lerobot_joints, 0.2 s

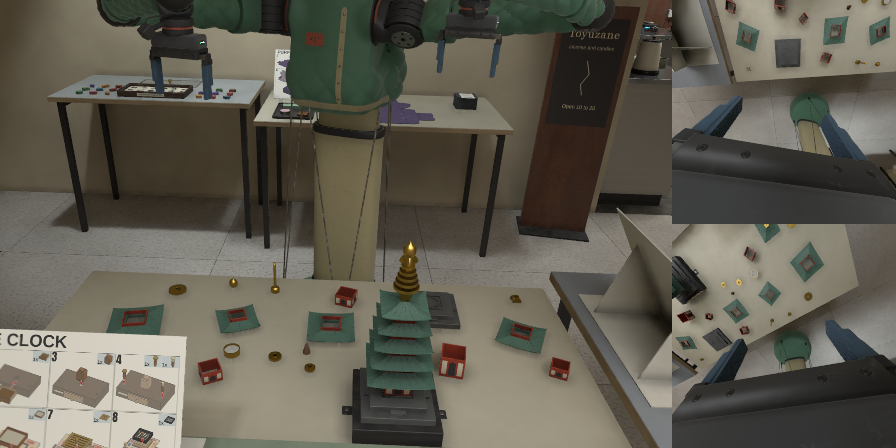R joints 96 28 -85 83 94 -98 55, 882 -79 604, 0 0 -100, 0 -100 0, 110. L joints 134 80 -118 119 104 -100 38, 590 496 650, 0 0 -100, 0 -100 0, 110. Torso joints 841. Base. Camera 1944 625 889, -86 -28 -44, -32 95 3
{"right_j1.pos": 95.5, "right_j2.pos": 28.3, "right_j3.pos": -84.6, "right_j4.pos": 83.2, "right_j5.pos": 93.6, "right_j6.pos": -98.2, "right_j7.pos": 55.4, "right_grip.pos": 100, "left_j1.pos": 134.4, "left_j2.pos": 79.9, "left_j3.pos": -118.3, "left_j4.pos": 118.9, "left_j5.pos": 103.6, "left_j6.pos": -99.9, "left_j7.pos": 38.4, "left_grip.pos": 100, "t1.pos": 841.1, "forward.pos": 0.0, "left.pos": 0.0, "turn_left.pos": 0.0}

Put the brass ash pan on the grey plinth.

{"right_j1.pos": 95.5, "right_j2.pos": 28.0, "right_j3.pos": -84.7, "right_j4.pos": 82.8, "right_j5.pos": 93.6, "right_j6.pos": -98.3, "right_j7.pos": 55.3, "right_grip.pos": 100, "left_j1.pos": 134.3, "left_j2.pos": 79.8, "left_j3.pos": -118.4, "left_j4.pos": 118.6, "left_j5.pos": 103.6, "left_j6.pos": -99.7, "left_j7.pos": 38.1, "left_grip.pos": 100, "t1.pos": 841.1, "forward.pos": 11.8, "left.pos": 3.8, "turn_left.pos": 0.9}
